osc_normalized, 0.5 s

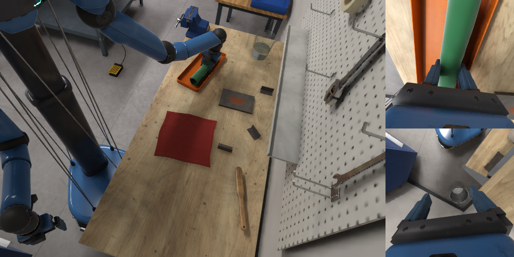R 368 -292 947, 1 0 -100, 26 97 0, 94. L 110 761 942, -17 -5 -98, 95 27 -18, 42. Base. Camera 779 -78 1930, -35 42 -84, 68 73 8

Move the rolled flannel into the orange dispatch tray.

[0.000, 0.000, 0.000, 0.000, 0.000, 0.000, -1.00, -0.173, -0.055, -0.079, -0.018, 0.055, -0.002, -0.19, 0.000, 0.000, 0.000]
